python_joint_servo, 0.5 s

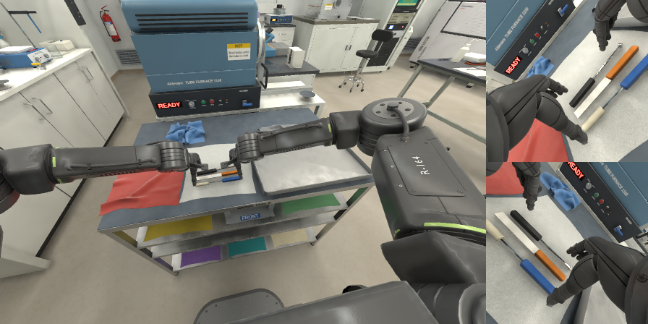R joints 98 32 -114 106 51 -57 81, 549 -69 37, 0 0 -100, 98 18 0, 81, tips 12 -9 103, 17 86 105, 4 88 106, -10 88 102, -24 87 86. L joints 97 34 -113 108 51 -58 80, 547 79 42, 0 0 -100, -99 17 0, 81, tips 13 9 104, 17 -84 106, 3 -88 105, -11 -89 102, -24 -87 86. Torso joints 613. Base. Camera 133 -15 504, 68 -13 -72, -19 -98 0
right.servo_j([1.704, 0.559, -1.987, 1.854, 0.892, -0.995, 1.416])
right.gripper.move(0.081)
right.move_thumb(0.012, -0.009, 0.103)
right.move_index(0.017, 0.086, 0.105)
right.move_middle(0.004, 0.088, 0.106)
right.move_ring(-0.010, 0.088, 0.102)
right.move_little(-0.024, 0.087, 0.086)
left.servo_j([1.700, 0.595, -1.966, 1.879, 0.893, -1.018, 1.397])
left.gripper.move(0.081)
left.move_thumb(0.013, 0.009, 0.104)
left.move_index(0.017, -0.084, 0.106)
left.move_middle(0.003, -0.088, 0.105)
left.move_ring(-0.011, -0.089, 0.102)
left.move_little(-0.024, -0.087, 0.086)
torso.move(0.613)
base.move(0.000, 0.000, 0.000)

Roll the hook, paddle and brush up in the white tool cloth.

right.servo_j([1.672, 0.551, -2.013, 1.837, 0.844, -0.969, 1.443])
right.move_index(0.017, 0.088, 0.105)
right.move_middle(0.004, 0.089, 0.106)
left.servo_j([1.646, 0.563, -1.978, 1.849, 0.831, -1.005, 1.438])
left.gripper.move(0.080)
left.move_index(0.018, -0.088, 0.104)
